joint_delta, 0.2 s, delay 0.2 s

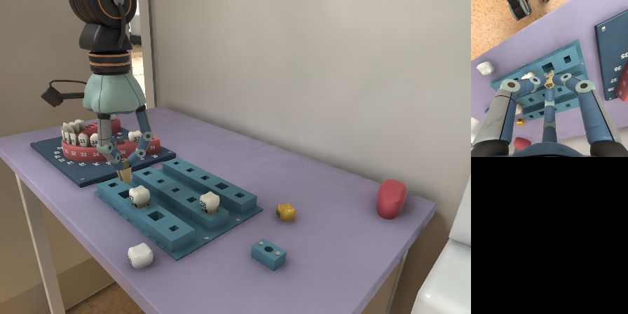R joints 1 3 124 0 42 -35, 349 -10 96, 1 0 -100, 83 56 0, 14, tips 0 -15 146, 13 7 147, -13 8 146. Torso joints 198. Base. Camera 94 -510 335, 68 62 -40, 68 -73 4

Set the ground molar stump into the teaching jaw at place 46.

R405495439478570748486t500506497i491495495m508495496 B500500500
